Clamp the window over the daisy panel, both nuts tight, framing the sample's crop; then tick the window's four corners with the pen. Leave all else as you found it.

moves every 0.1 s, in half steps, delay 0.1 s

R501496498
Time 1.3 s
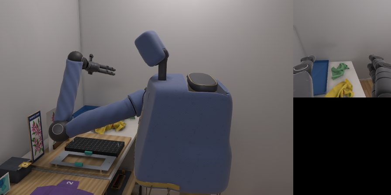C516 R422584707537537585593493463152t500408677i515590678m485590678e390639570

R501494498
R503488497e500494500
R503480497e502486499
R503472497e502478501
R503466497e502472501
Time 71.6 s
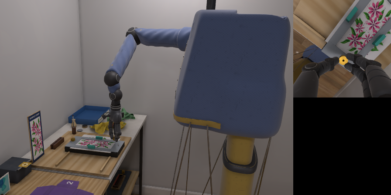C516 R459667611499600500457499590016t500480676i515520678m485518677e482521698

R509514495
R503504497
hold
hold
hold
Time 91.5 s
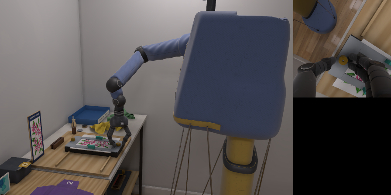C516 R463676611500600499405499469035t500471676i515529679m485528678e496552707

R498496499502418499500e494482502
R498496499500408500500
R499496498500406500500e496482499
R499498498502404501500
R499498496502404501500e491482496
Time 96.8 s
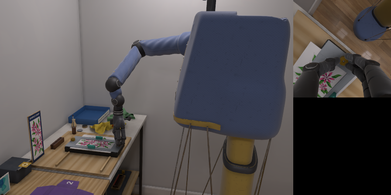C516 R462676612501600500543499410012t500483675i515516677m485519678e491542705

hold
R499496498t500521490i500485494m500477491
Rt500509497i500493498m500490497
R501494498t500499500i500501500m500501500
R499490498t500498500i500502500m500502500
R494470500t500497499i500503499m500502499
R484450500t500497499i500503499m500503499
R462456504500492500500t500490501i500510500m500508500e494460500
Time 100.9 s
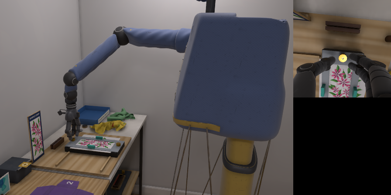C516 R390671625500600500516500599038t500469676i515530678m485530678e464519675

R501518498t500503500i500498500m500497500
R501510498t500511497i500491498m500491498
R501502498t500495502i500502501m500503501
hold
Rm500505501
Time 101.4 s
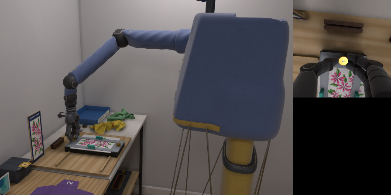C516 R389675625500600500516500599024t500477675i515524677m485523677e463523673

Rt500502501i500497501m500498501
R501496498500506500500
R501496498500514500500t500504500i500495500m500496500
R500498500500532500500t500505500i500494500m500495500
R500498500500548500500t500505500i500499500m500495500
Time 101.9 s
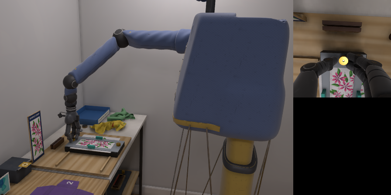C516 R389675625500600500524500597023t500477676i515522678m485522678e463523674

R499496498500564500500m500495500
R501498498500576500500t500505498i500495498m500495498
R500498500500582500500t500515493i500486495m500488495
R498498501500582500500t500525487i500478491m500480491
R498496501500582500500t500527486i500478491m500479491e503532503
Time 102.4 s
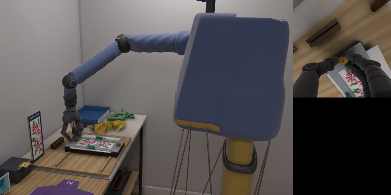C516 R389675625500600500579500561015t500481676i515518677m485518677e466532678

R501496502500582500500t500527486i500478491m500478491
R501494502500580500500
R501494502500582500500m500479491
R501494502500582500500
R502494501500582500500t500524488i500481492m500481492
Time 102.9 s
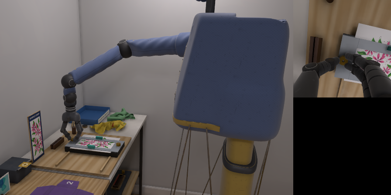C516 R389676625500600500599500487013t500482675i515517677m485518677e469540681

R502494501500582500500t500527487i500479491m500479491
R503494503500582500500e507524504
R503494503502582499500
R502496501502582499500
R504496501501582502500
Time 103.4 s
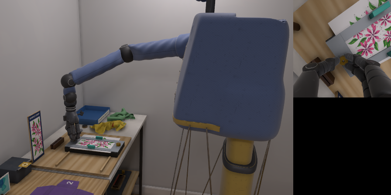C516 R389676626501600500561500421013t500482675i515517677m485518677e471548683

R505494503501582502500
R504494501500582500500e506524500
R504494501500582500500e495498495
R504494499502582499500
R504494499502580499500e501508498
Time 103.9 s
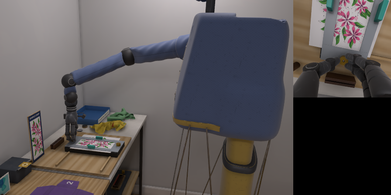C516 R390676626500600500488500401013t500483675i515518677m485518677e474553684

R504494499500582500500e498494499
R504494499500582500500
R502494499500582500500e499502498
R501494498500582500500e495492495
R501494498502582499500
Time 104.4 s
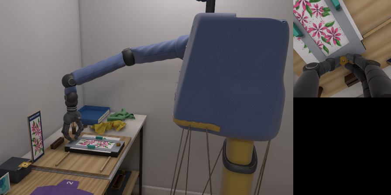C516 R390676626500600499421500438013t500483675i515518677m485518677e474554685

R501494498502582499500e496500495
R501494498500582500500e495490497
R499494498500576500500
R500494500500548500500
hold
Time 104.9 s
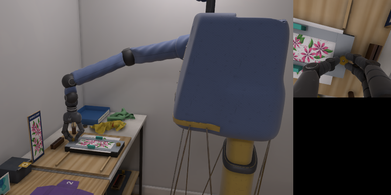C516 R390676625500600500400500506013t500483675i515518677m485518677e474554684

hold
hold
R501496498
hold
R501496498500500500500
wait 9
Rt500521491i500482493m500482493
Rt500508497i500493498m500493498
Rt500499500i500501500m500501500
Rt500498500i500502500m500502500
Rt500497500i500503500m500503500
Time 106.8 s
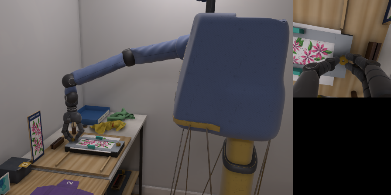C516 R390676625500600499400500509015t500481676i515519678m485519678e474554685

Rt500497500i500504500m500504500
Rt500492500i500508500m500508500
Rt500492500i500509500
Ri500506500
Ri500502500
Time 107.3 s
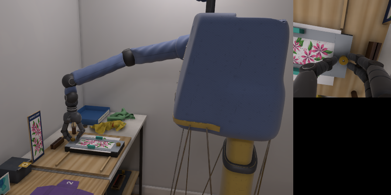C516 R390676625500600499400500509031t500473676i515527678m485527678e474555685

R501498498500498500500
R502496499502478499500t500499501i500499500
R501494502502454499500
R498494501500430500500
R500496500500412500500e488472493
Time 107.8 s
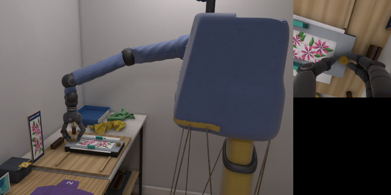C516 R390675625501600500400501492036t500470677i515529678m485529678e474553684

R500496500501404502500
R500496500501400502500
R500496500502400499500e484468486
R499498498502400499500
R497496497500400500500e483466484
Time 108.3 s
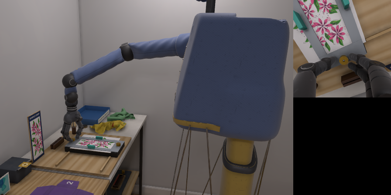C516 R390675626500600500445500417036t500470677i515529678m485529678e471544683

R499496498500402500500
R499494498500402500500e483464482
R499498496500400500500
R498496494500400500500
R499496496500400500500e481466476
